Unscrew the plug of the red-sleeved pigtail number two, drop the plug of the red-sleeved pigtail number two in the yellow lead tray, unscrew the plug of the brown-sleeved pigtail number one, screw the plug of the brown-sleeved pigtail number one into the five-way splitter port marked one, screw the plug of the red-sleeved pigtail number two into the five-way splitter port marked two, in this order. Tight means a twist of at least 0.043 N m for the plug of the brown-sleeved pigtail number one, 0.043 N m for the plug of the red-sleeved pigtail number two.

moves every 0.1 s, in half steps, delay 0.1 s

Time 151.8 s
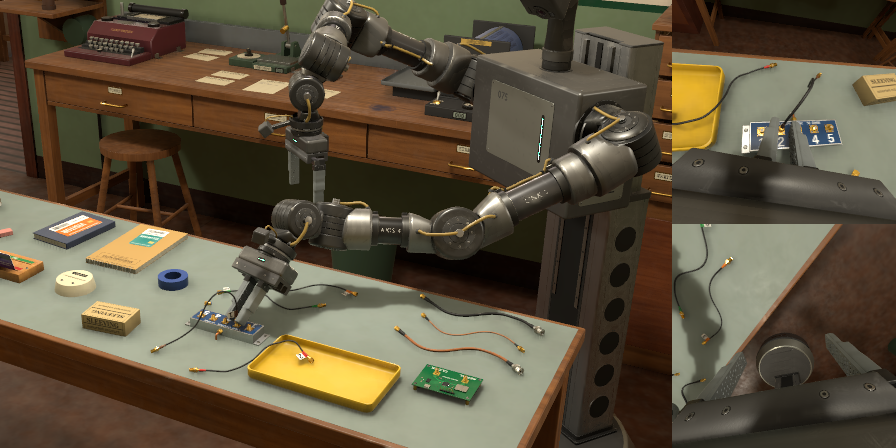C523 R486679701500600500456500590110e503601759 L457707612448569449429499571016e560681648

L498494498498600502500
L500500502500586502500
L499500506500566502485
L501500506502540502500
L499498504502514500500
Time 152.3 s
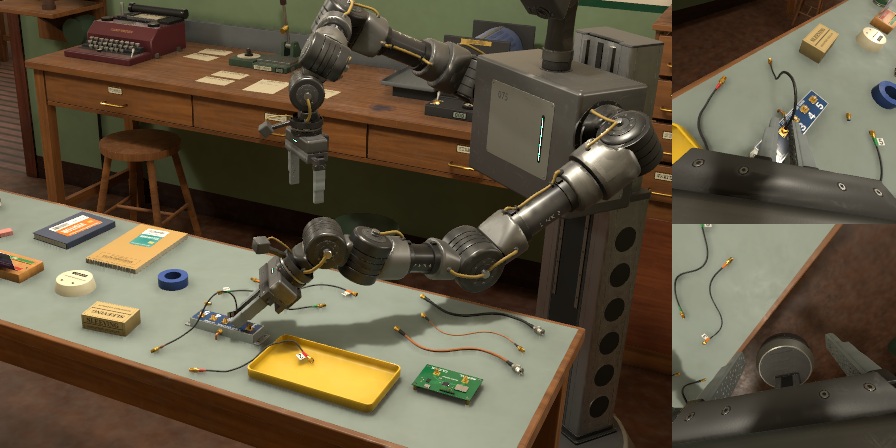C523 R486679701500600500456500590110e503601759 L457707612427568496495500600015e566688643

L500500498500486500500
L501500496500462500500
L501498496500436500500
L501500496502414498500
L500500498504404501500
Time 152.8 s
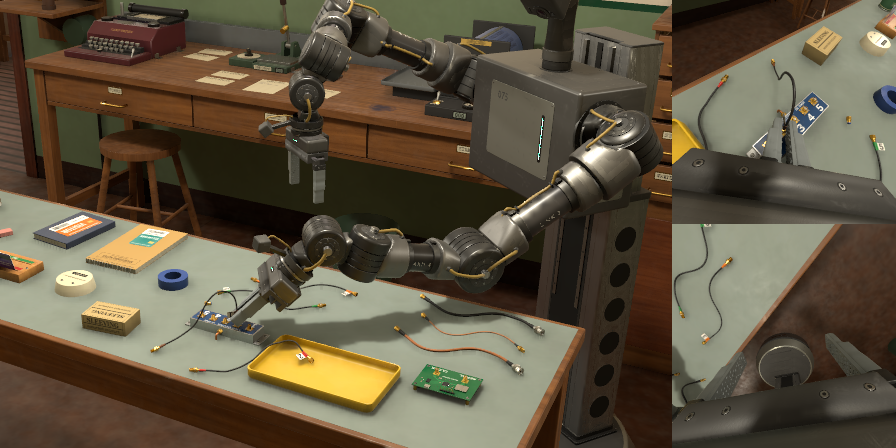C523 R486679701500600500456500590110e503601759 L457707612429568484479501598007e567690645

L502502498504402503500
L502502498504416503500
L502502498504434503510
L502500498504462501508
hold
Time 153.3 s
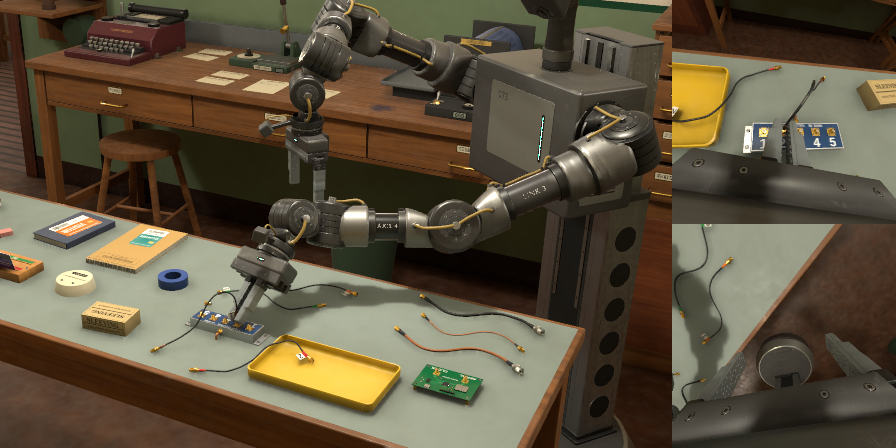C523 R487679701500600500456500590110e503601759 L457706611457568440419500559007e556674653

L500500502502512500500
L497500504502534500500
L497502504502560500500
L497500504500582500500
L500500500498598502500
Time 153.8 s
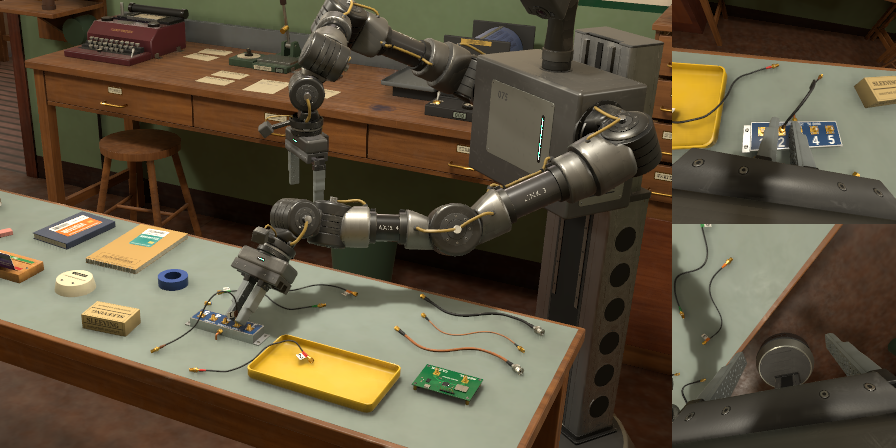C523 R486679701500600500456500590110e503601759 L457707612446569451432499574015e562685648

L500496498498604502500e533542478
L500498498500592502500
L499500504500572502485
L498502508502544502500
L499498506
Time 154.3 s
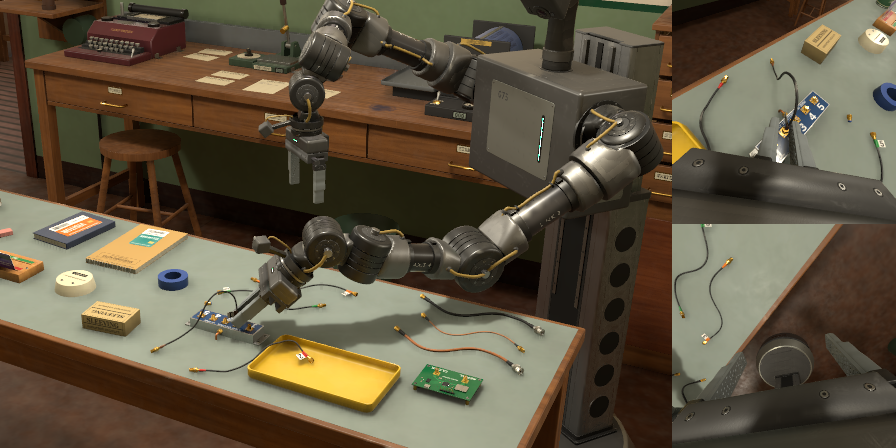C523 R486679700500600500456500590110e503601759 L457707612427568495493500600015e566688643

L500498502502492500500
L500498498500468500500
L501498496500440500500
L501498496502416500500
L500500498502402500500
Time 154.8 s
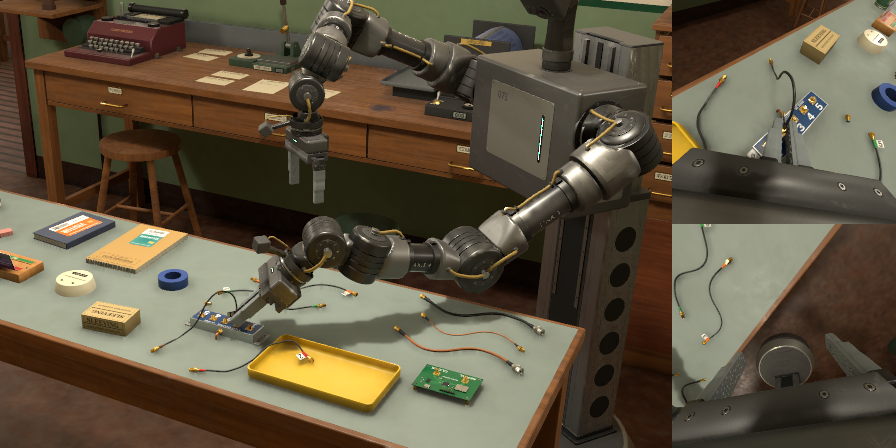C523 R486679701500600500456500590110e503601759 L457707612428568487482500598007e566690645

L500502500504398501500
L502500498504412501500e438402542
L502500498504432503510
L502500498502458502508
hold
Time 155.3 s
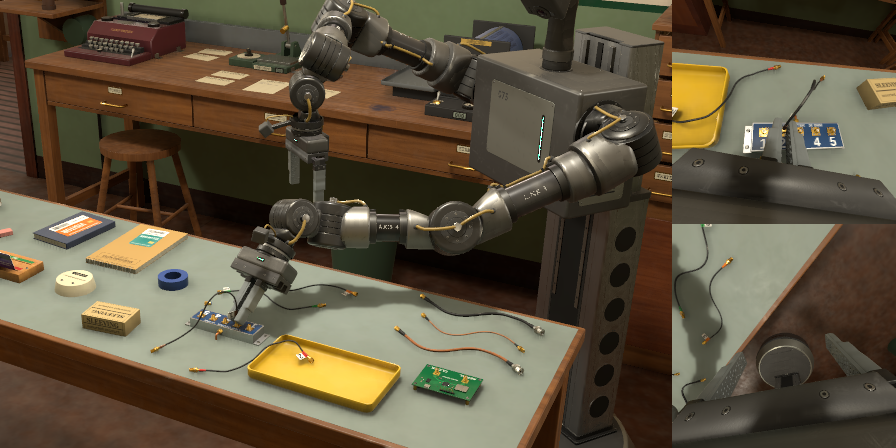C523 R486679701500600500456500590110e503601759 L457706611457568440419500559007e556674652

L500500502502510500500
L498500502502532500500
L498502502502560500500
L497500504500584500500
L500498500500600500500
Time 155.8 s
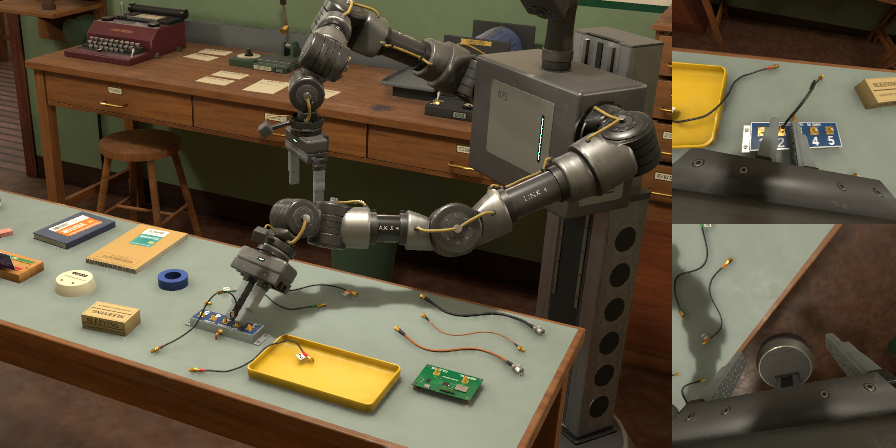C523 R486679701500600500456500590110e503601759 L457707612450568447427499568015e559680649

L500496498498604502500
L500498500500590502500
L499502506500572502485
L498500508502544502500
hold
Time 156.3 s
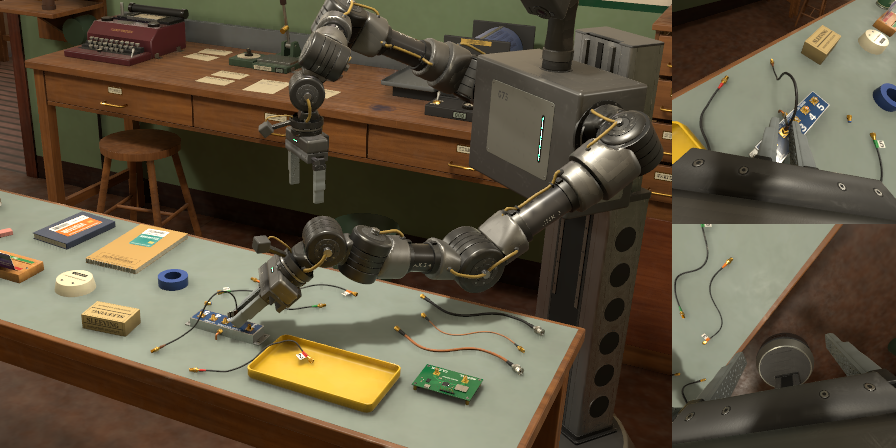C523 R486679701500600500456500590110e503601759 L457706612427568495493500600015e566688643

L502500498500492500500
L500500498500468498500
L501500496500440498500
L501500496502416500500
L500502498504402501500
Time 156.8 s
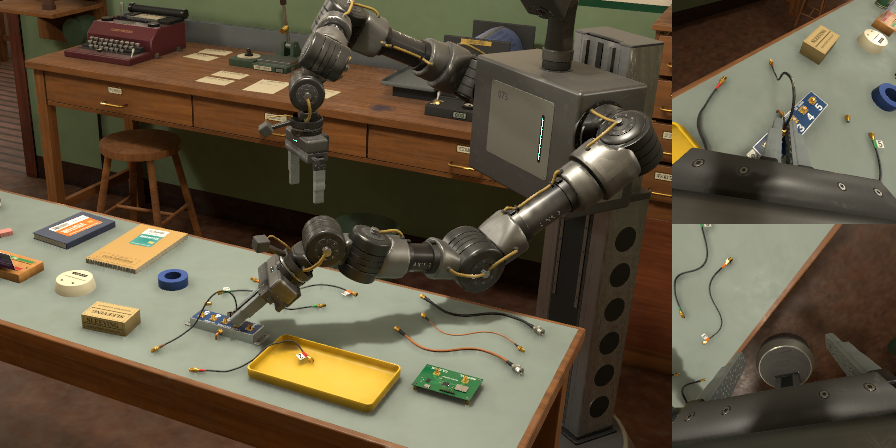C523 R486679701500600500456500590110e503601759 L457706612428568486482501598007e566690644

L502504498506398501500
L502502498504410501500
L502502498502430502500e438398561
L502502498502458502500
L502502500504482503500
